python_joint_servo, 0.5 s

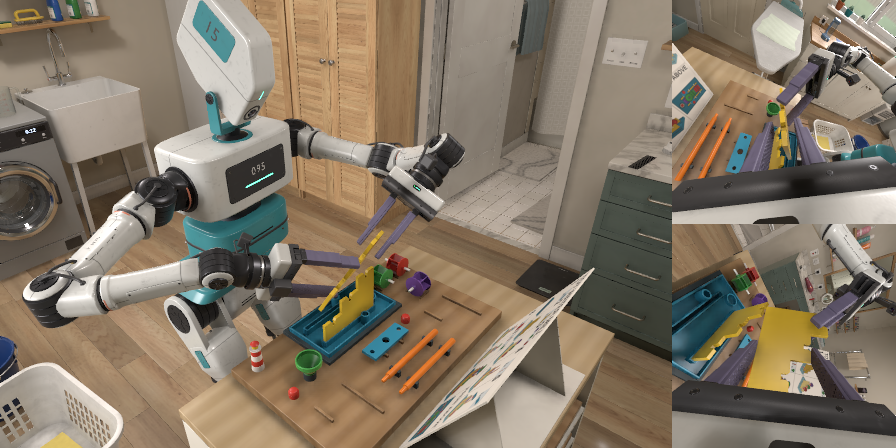R joints 60 74 -56 121 -72 31 -92, 500 -137 223, 51 78 -35, 50 7 87, 94. L joints 85 8 -49 53 -72 94 -19, 526 -65 270, -25 -75 -61, -86 -12 50, 36. Torso joints 323. Camera 987 -792 832, -52 69 -51, 81 59 -3
right.servo_j([1.047, 1.289, -0.986, 2.119, -1.258, 0.543, -1.599])
right.gripper.move(0.094)
left.servo_j([1.477, 0.145, -0.858, 0.929, -1.252, 1.649, -0.335])
left.gripper.move(0.036)
torso.move(0.323)

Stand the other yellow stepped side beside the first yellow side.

right.servo_j([1.046, 1.290, -0.985, 2.119, -1.257, 0.541, -1.601])
right.gripper.move(0.084)
left.servo_j([1.472, 0.144, -0.860, 0.937, -1.253, 1.642, -0.332])
left.gripper.move(0.000)
